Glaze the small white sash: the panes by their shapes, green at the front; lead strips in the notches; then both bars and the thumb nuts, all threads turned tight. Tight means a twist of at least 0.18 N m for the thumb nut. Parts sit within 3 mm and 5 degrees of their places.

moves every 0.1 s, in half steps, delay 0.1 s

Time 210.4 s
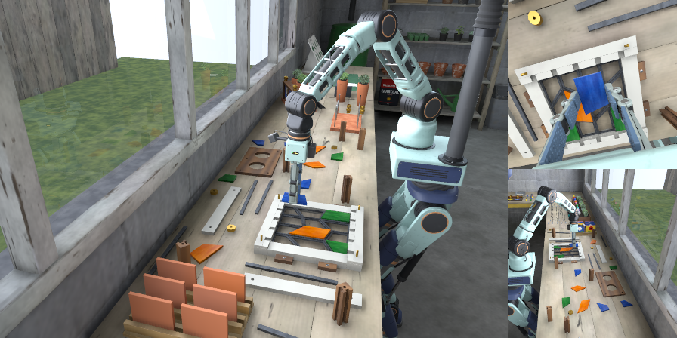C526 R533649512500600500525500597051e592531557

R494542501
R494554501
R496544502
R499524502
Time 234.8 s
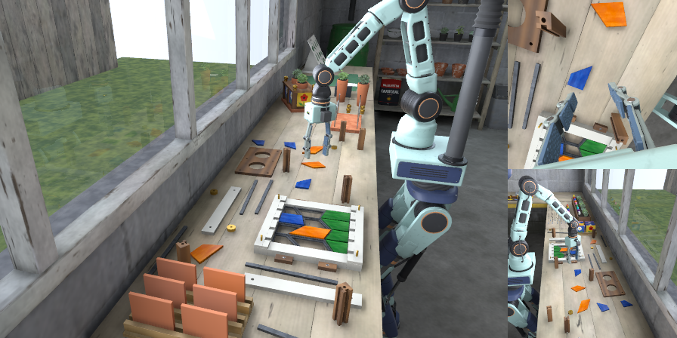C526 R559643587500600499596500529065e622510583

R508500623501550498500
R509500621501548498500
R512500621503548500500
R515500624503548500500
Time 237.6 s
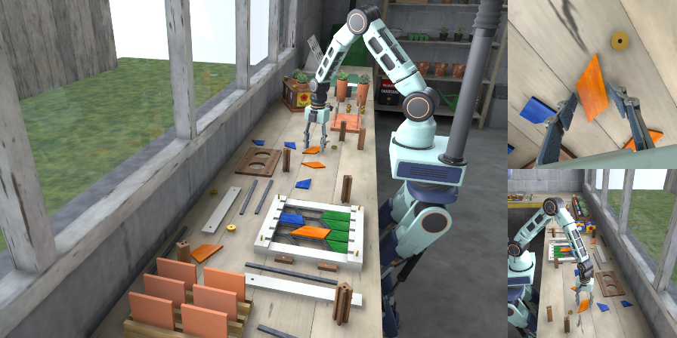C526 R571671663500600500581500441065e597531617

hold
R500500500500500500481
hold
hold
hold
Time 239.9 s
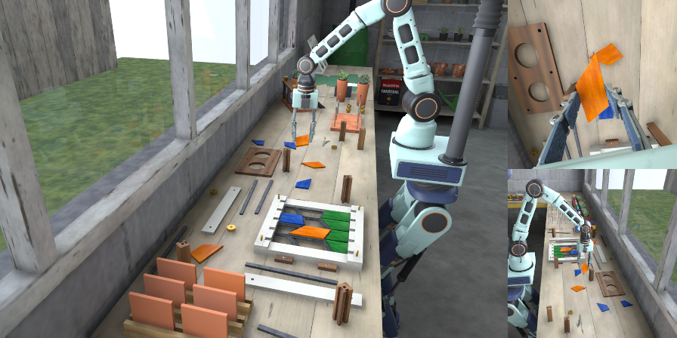C526 R547640605500600501600500495051e613514584

R472500379499462502500
R476500377499462502500
R480500380499462502500
R484502378498462499500
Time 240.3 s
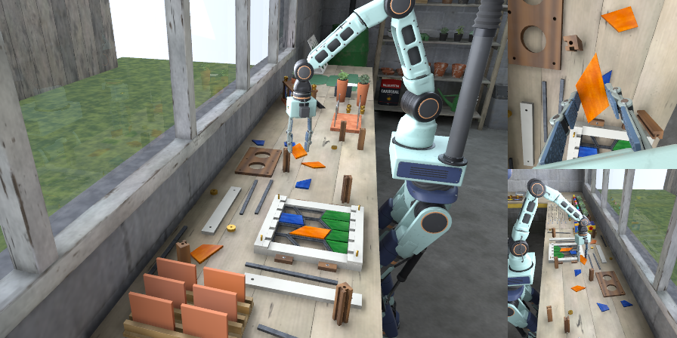C526 R542640578500600501597500524051e610515577

R489502377498460499500
R494502378499460502500
R495502377499460502500
R496500375499458502500
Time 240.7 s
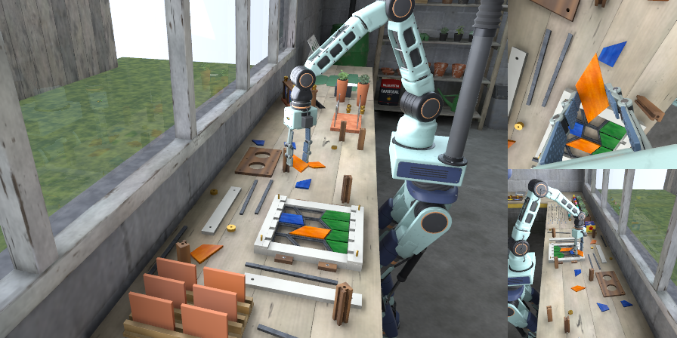C526 R539640551500600501585500552051e607517569

R502502378498458499500
R506502376497458500500
R508502377499460502500
R515500378499458502500
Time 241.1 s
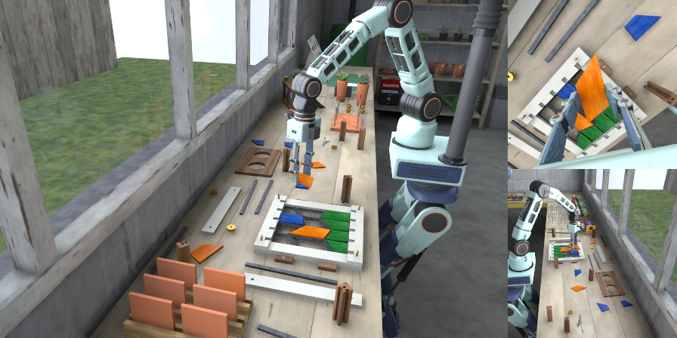C526 R540641524500600500565500576051e603522560

R518502377498458499500
R516502379500460500500
R512514381499466502500
R507534387497472500500
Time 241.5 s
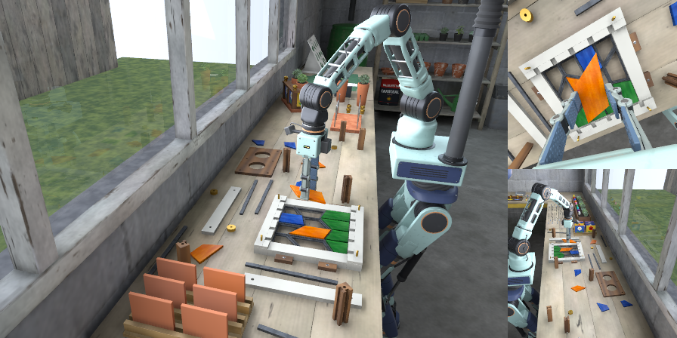C526 R543642498500600501539499592051e599529549

R502558409497478500500
R497576441499486502500
R498572467
R497554487
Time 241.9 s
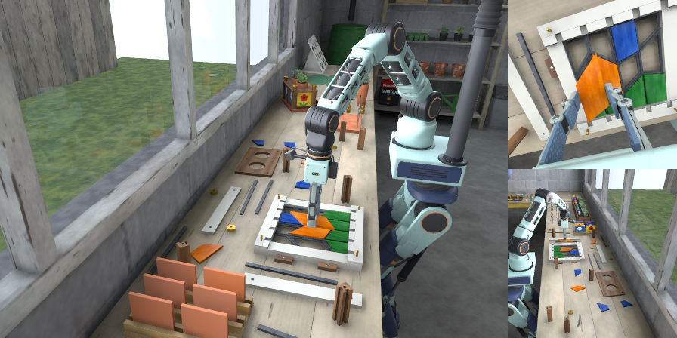C526 R544655481500600501525499597051e593541538

R498532499497500500500
hold
hold
hold
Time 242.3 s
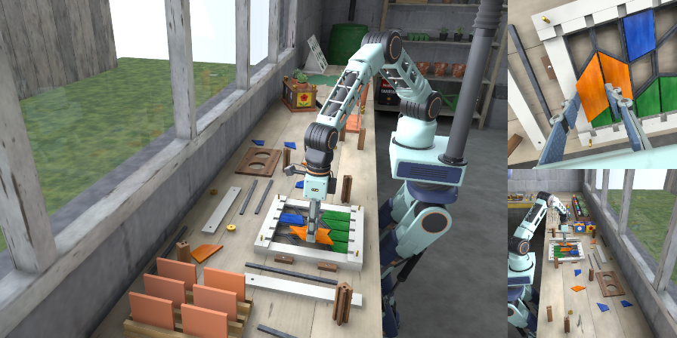C526 R544661480500600500525500597051e592543537

hold
R500508500
R500516500
R500524500
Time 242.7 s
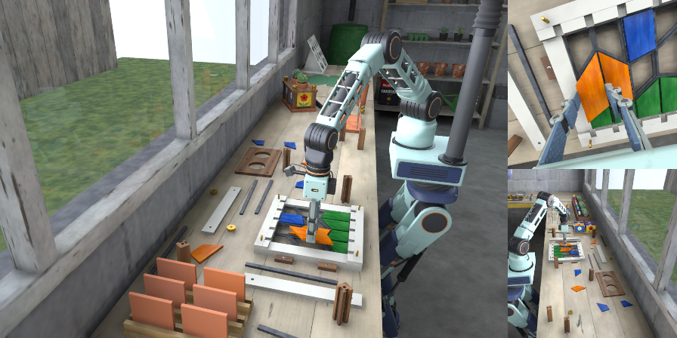C526 R544663480500600500525500597051e591544537

R500524500
R500520500
R500512500
hold
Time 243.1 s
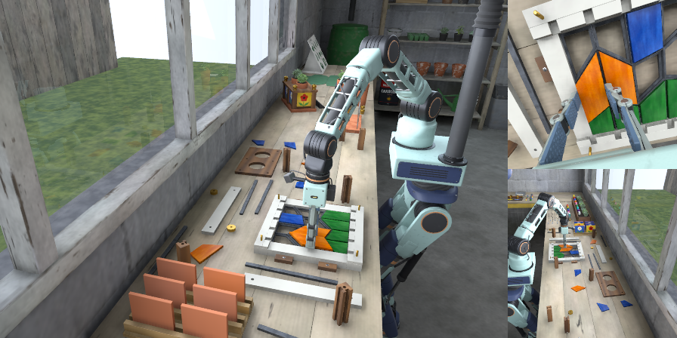C526 R544667480500600500525500597051e590546536

hold
hold
R500500500500500500514
hold
hold
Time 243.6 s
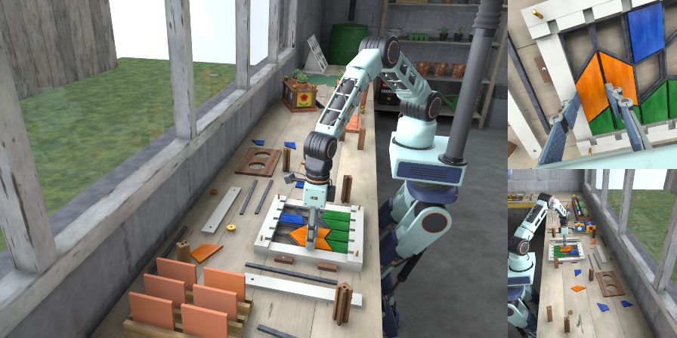C526 R544667480500600500525500597061e590546535

hold
R499496502
R499488502
R501462508
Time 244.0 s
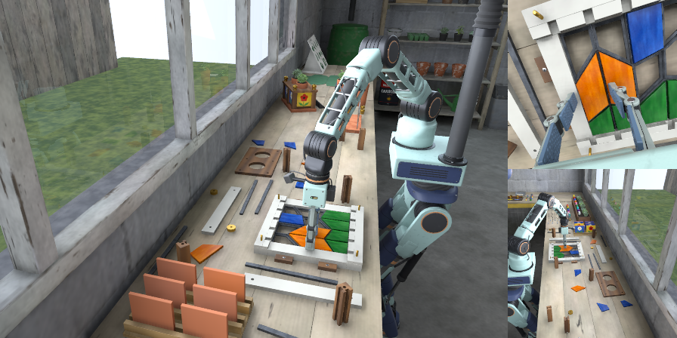C526 R544666480500600500525500597065e590545536

R503424518
R500402541500498500500
R498406568500494500500
R491432593500492500500
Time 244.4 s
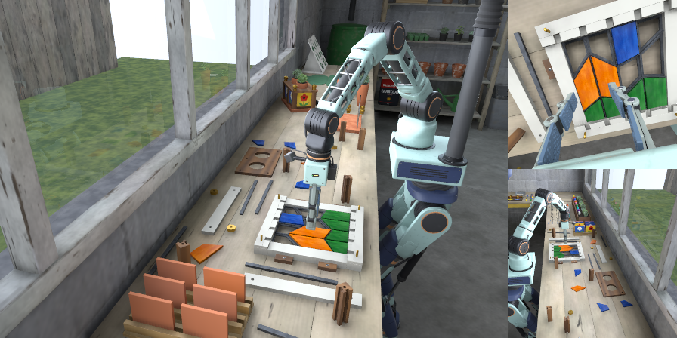C526 R543648489499600499523501597065e596533545

R481462608501490498500
R475486619501488498500
R472496622501488498500
R478498622503488500500e501480565
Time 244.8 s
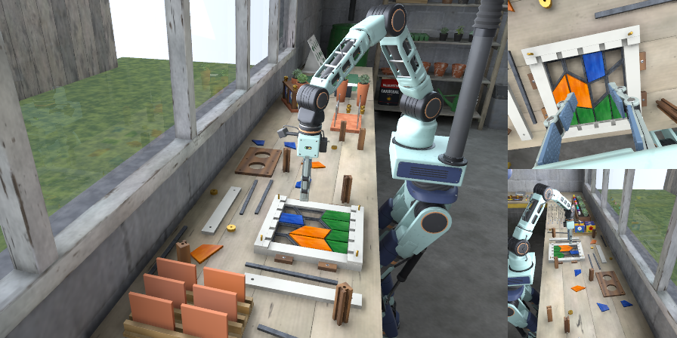C526 R539643513500600499515501599065e598525560

R487500624503488500500e506480562
R495502623501488498500
R504500622501488498500
R508500623502488501500
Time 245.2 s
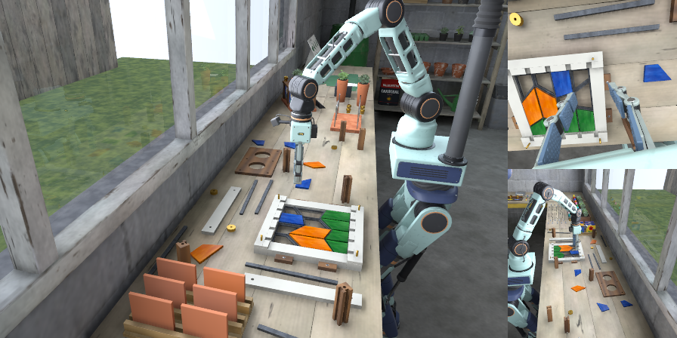C526 R537643540500600499506501600065e601520573

R512500624502490501500
R519500622501490498500
R525502621501490498500
R530502621503490500500
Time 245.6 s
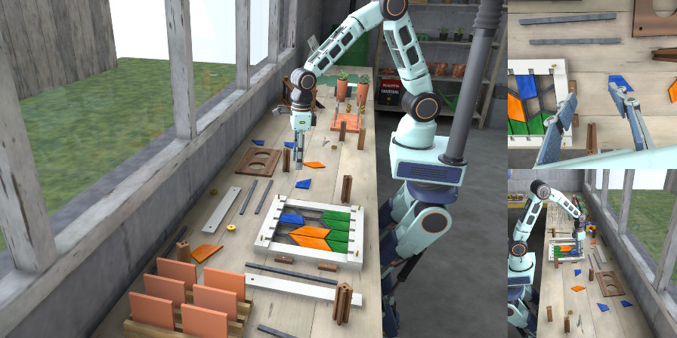C526 R541643567500600499498501600065e608516583

R536500620503490500500
R540500615501490498500
R546500615501492498500
R551500611503492500500
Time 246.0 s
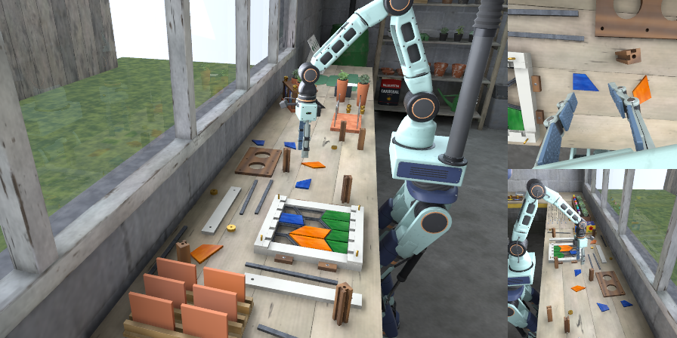C526 R550643592500600499491501600065e615513590

R555504610503492500500
R557518604501492498500
R555542597501494498500
R544564575501494498500
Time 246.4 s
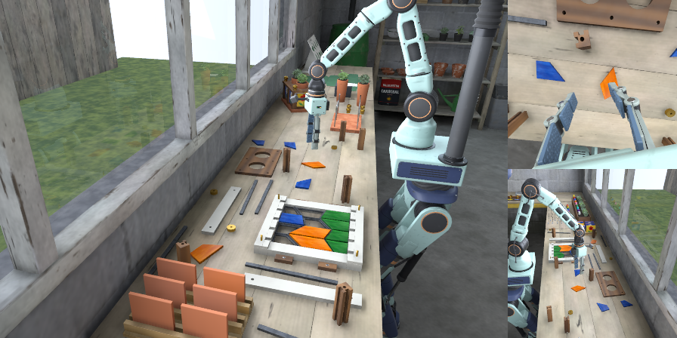C526 R562647615500600499486501599065e619512597

R531578551
R518574528
R507554511
R500530503502500501500
